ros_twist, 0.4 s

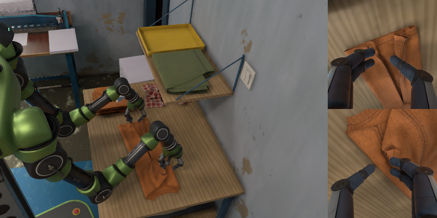R 581 -219 903, -4 1 -100, -69 72 3, 28, tips 0 -23 145, 12 22 147, -12 22 146. L 582 135 896, -5 1 -100, 83 -56 -4, 28, tips 0 23 146, 12 -22 147, -12 -22 146. Base. Camera 78 -849 2057, 41 59 -70, 85 -52 6

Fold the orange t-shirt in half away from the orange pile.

right_twist: {linear: {x: 0.001, y: 0.001, z: 0.004}, angular: {x: 0.00, y: 0.00, z: 0.00}}
right_gripper: {position: 0.028}
right_thumb: {thumb_x: 0.000, thumb_y: 0.000, thumb_z: 0.000}
right_index: {index_x: 0.000, index_y: 0.000, index_z: 0.000}
right_middle: {middle_x: 0.000, middle_y: 0.000, middle_z: 0.000}
left_twist: {linear: {x: 0.002, y: 0.001, z: 0.005}, angular: {x: 0.00, y: 0.00, z: 0.00}}
left_gripper: {position: 0.028}
left_thumb: {thumb_x: 0.000, thumb_y: 0.000, thumb_z: 0.000}
left_index: {index_x: 0.000, index_y: 0.000, index_z: 0.000}
left_middle: {middle_x: 0.000, middle_y: 0.000, middle_z: 0.000}
cmd_vel: {linear: {x: 0.000, y: 0.000}, angular: {z: 0.000}}
